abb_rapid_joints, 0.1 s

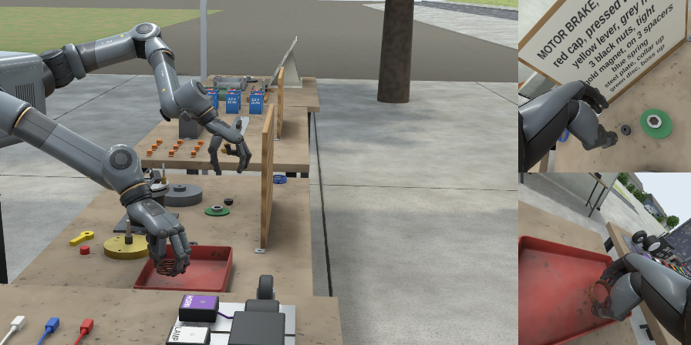R joints 89 44 -115 56 81 -33 63, 808 -298 54, 5 -1 -100, 97 -26 6, 43, tips 18 16 124, 26 77 125, 6 75 125, -14 43 56. L joints 98 69 -111 106 59 -53 90, 664 239 110, 0 0 -100, -95 -30 0, 48, tips 17 -15 123, 27 -79 124, 6 -79 124, -13 -40 67. Torso joints 542. Base. Camera 1490 -1343 591, -40 87 -27, 91 42 1
T_ROB_R: MoveAbsJ [88.5,43.7,-115.4,55.6,80.8,-33.0,63.3], vmax, fine, tool0;
T_ROB_R: g_MoveTo 43.1;
T_ROB_R: Set_thumb [17.7,16.4,123.6];
T_ROB_R: Set_index [26.3,77.0,124.8];
T_ROB_R: Set_middle [5.6,74.9,124.6];
T_ROB_R: Set_ring [-13.6,42.9,56.1];
T_ROB_L: MoveAbsJ [98.0,69.3,-111.3,105.8,59.0,-52.9,90.3], vmax, fine, tool0;
T_ROB_L: g_MoveTo 48.4;
T_ROB_L: Set_thumb [16.5,-14.5,123.2];
T_ROB_L: Set_index [26.5,-79.4,124.4];
T_ROB_L: Set_middle [5.6,-79.4,124.3];
T_ROB_L: Set_ring [-13.1,-40.3,66.7];
Set_torso [542.4];
Set_base [0.0,0.0,0.0];

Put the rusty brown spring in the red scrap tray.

T_ROB_R: MoveAbsJ [86.8,41.9,-117.2,53.8,80.0,-30.4,65.5], vmax, fine, tool0;
T_ROB_R: g_MoveTo 28.6;
T_ROB_R: Set_thumb [19.3,33.5,120.6];
T_ROB_R: Set_index [25.3,68.0,123.4];
T_ROB_R: Set_middle [5.6,67.2,122.6];
T_ROB_R: Set_ring [-13.5,43.0,56.1];
T_ROB_L: MoveAbsJ [98.0,69.4,-111.3,105.9,58.9,-53.0,90.4], vmax, fine, tool0;
T_ROB_L: g_MoveTo 48.6;
T_ROB_L: Set_thumb [16.6,-14.3,123.2];
T_ROB_L: Set_index [26.9,-79.6,124.4];
T_ROB_L: Set_middle [5.6,-79.5,124.2];
T_ROB_L: Set_ring [-13.2,-40.5,66.0];
